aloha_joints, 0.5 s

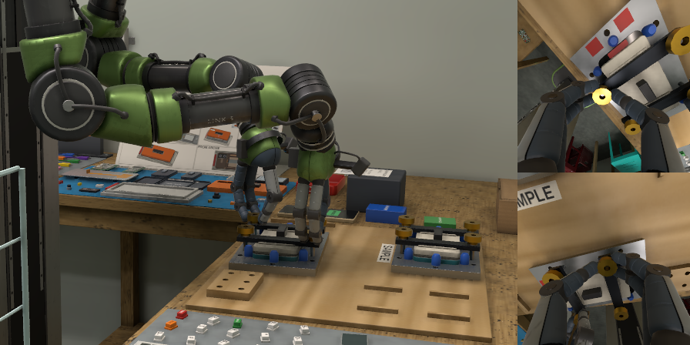R joints -30 2 96 33 -75 122, 431 45 60, 0 0 -100, -9 -100 0, 18, tips 0 -15 144, 12 20 146, -12 19 146. L joints -19 -30 123 15 -56 155, 317 116 61, 0 0 -100, 78 -63 -1, 17, tips 0 17 144, 12 -15 146, -12 -18 146. Torso joints 731. Base. Camera 669 -1224 411, -25 95 -20, 97 26 3
[-0.329, -0.518, 2.138, 0.268, -0.974, 2.711, 0.13, 0.000, 0.017, 0.144, 0.012, -0.015, 0.146, -0.012, -0.018, 0.146, -0.515, 0.032, 1.668, 0.584, -1.302, 2.130, 0.14, 0.000, -0.015, 0.144, 0.012, 0.020, 0.146, -0.012, 0.019, 0.146, 0.731, 0.000, 0.000, 0.000]

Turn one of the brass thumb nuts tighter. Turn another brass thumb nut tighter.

[-0.163, -0.409, 2.074, 0.673, -1.487, 1.818, 0.01, 0.000, 0.003, 0.139, 0.012, -0.005, 0.143, -0.012, -0.004, 0.141, -0.560, -0.016, 1.722, 0.418, -1.126, 2.479, 0.02, 0.000, 0.003, 0.135, 0.012, 0.002, 0.140, -0.012, 0.000, 0.138, 0.731, 0.000, 0.000, 0.000]
